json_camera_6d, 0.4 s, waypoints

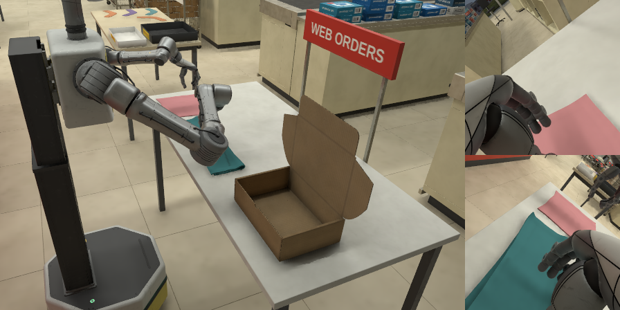R -114 -116 1755, -3 85 52, -45 -48 75, 71, tips 11 7 134, 25 95 136, 6 95 135, -11 95 132. L -220 -360 2036, -3 85 52, -90 21 -39, 34, tips 14 -25 134, 25 -76 136, 7 -76 135, -11 -76 132. Base. Camera 1696, 3 -85 -52
{"right": {"position": [-0.114, -0.116, 1.755], "rotation": [-0.893, 0.211, -0.397, -0.449, -0.479, 0.754], "gripper": 0.071, "thumb": [0.011, 0.007, 0.134], "index": [0.025, 0.095, 0.136], "middle": [0.006, 0.095, 0.135], "ring": [-0.011, 0.095, 0.132]}, "left": {"position": [-0.220, -0.360, 2.036], "rotation": [0.444, 0.481, -0.756, -0.895, 0.207, -0.394], "gripper": 0.034, "thumb": [0.014, -0.025, 0.134], "index": [0.025, -0.076, 0.136], "middle": [0.007, -0.076, 0.135], "ring": [-0.011, -0.076, 0.132]}, "base": [0.000, 0.000, 0.000]}

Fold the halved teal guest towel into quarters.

{"right": {"position": [-0.122, -0.071, 1.779], "rotation": [-0.897, 0.207, -0.390, -0.441, -0.480, 0.758], "gripper": 0.072, "thumb": [0.011, 0.007, 0.134], "index": [0.025, 0.095, 0.136], "middle": [0.006, 0.095, 0.135], "ring": [-0.011, 0.095, 0.132]}, "left": {"position": [-0.220, -0.360, 2.036], "rotation": [0.444, 0.482, -0.755, -0.895, 0.207, -0.394], "gripper": 0.034, "thumb": [0.015, -0.025, 0.134], "index": [0.025, -0.076, 0.136], "middle": [0.007, -0.075, 0.135], "ring": [-0.011, -0.076, 0.132]}, "base": [0.000, 0.000, 0.000]}
